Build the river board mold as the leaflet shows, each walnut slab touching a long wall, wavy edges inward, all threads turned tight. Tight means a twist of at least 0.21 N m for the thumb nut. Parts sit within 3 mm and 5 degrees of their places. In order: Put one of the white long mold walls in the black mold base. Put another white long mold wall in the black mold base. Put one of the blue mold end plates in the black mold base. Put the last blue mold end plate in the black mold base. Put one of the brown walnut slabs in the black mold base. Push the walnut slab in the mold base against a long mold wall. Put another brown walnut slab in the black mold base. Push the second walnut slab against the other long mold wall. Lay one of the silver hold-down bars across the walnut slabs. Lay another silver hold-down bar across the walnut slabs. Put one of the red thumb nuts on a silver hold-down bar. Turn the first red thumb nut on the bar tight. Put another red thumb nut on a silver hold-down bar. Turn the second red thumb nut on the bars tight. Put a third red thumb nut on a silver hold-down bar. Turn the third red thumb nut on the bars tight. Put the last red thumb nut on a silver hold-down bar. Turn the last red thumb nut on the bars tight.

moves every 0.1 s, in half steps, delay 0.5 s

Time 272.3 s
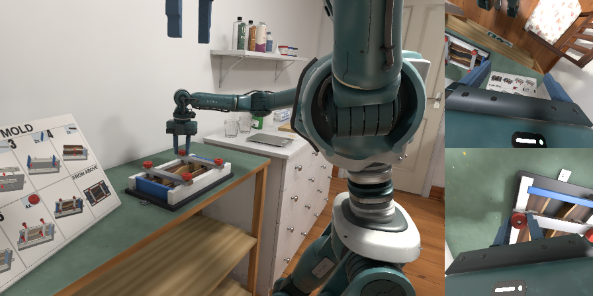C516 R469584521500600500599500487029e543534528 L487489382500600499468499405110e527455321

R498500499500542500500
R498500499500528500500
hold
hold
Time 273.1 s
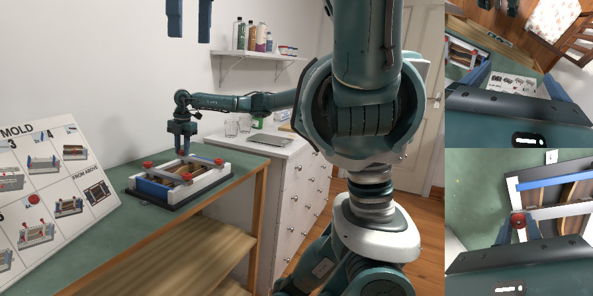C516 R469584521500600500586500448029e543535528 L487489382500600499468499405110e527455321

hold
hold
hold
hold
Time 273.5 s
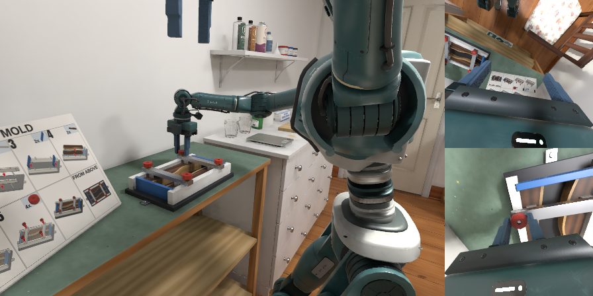C516 R468584521500600500585500447038e543535528 L487489382500600499468499405110e527455321

R502502501
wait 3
R499484502
R506468506500500500505
R534462519
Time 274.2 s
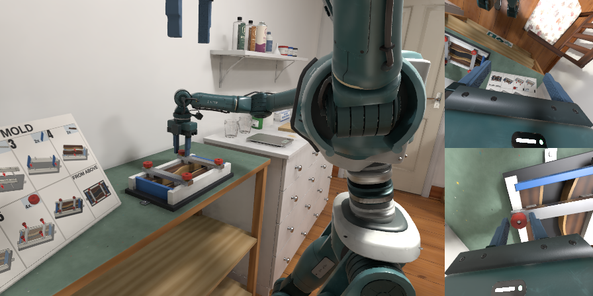C516 R469584521500600500584500446042e543535528 L487489382500600499468499405110e527455321

R566466537501498498509
R589478550501496498500
R602488556500496500506
R606492558498496499500
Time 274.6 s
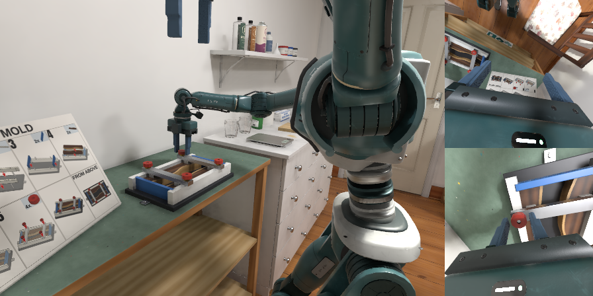C516 R469582521499600500584500446042e543534528 L487489382500600499468499405110e527455321

R606492558499496498505
R598494555501496498500
R587494550501496498500
R566496537
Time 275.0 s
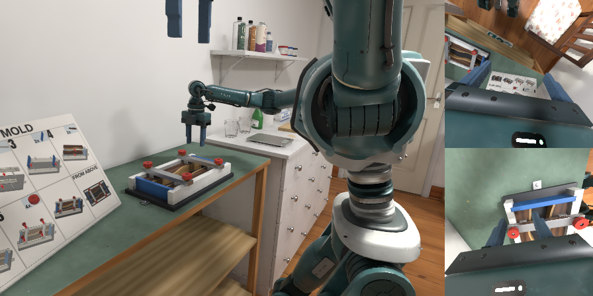C516 R487575532499600500585501448059e560532541 L487489382500600499468499405110e527455321

R543498524498498499500
R522500511
hold
hold
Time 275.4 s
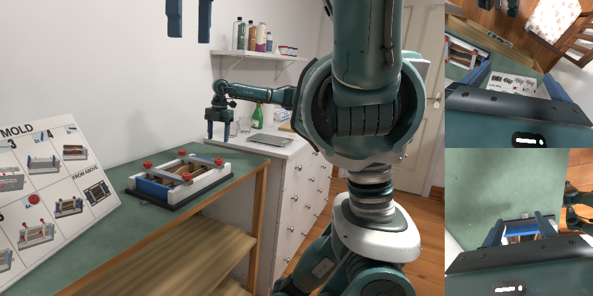C516 R506574543500600501587501450064e577529547 L487489382500600499468499405110e527455321

hold
hold
hold
hold
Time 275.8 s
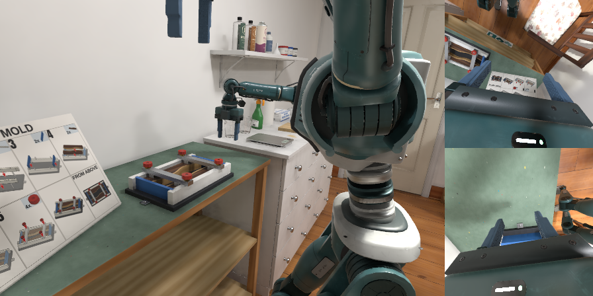C516 R514573547500600500587500451064e588526549 L487489382500600499468499405110e527455321

hold
hold
hold
hold
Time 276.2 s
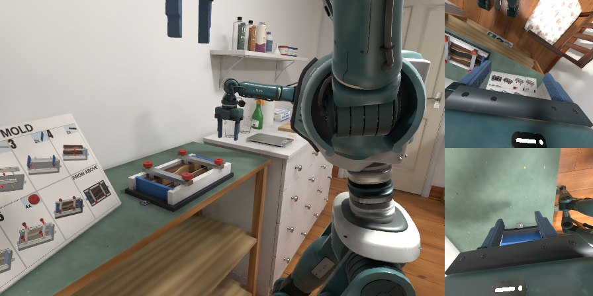C516 R514573547500600500587500451064e588526549 L487489382500600499468499405110e527455321

hold
hold
hold
hold
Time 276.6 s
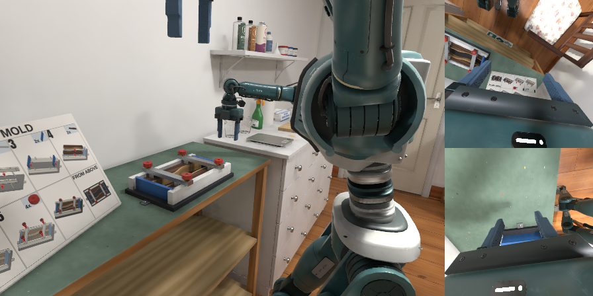C516 R514573547500600500587500451064e588526549 L487489382500600499468499405110e527455321

done
